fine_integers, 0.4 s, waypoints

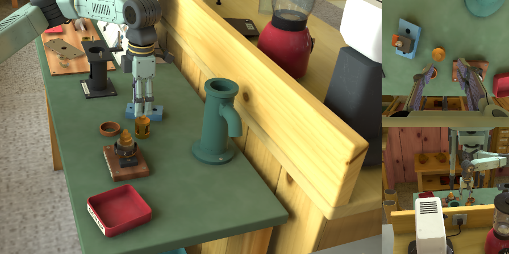R 692 -80 118, 0 0 -100, 10 -100 0, 53. Camera 495 -1085 718, 27 79 -54, 96 -27 8
69187,-8050,11771,-31377,-1522,13,5333

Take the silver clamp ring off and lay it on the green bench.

64901,-15950,13247,-31369,-1506,42,5336
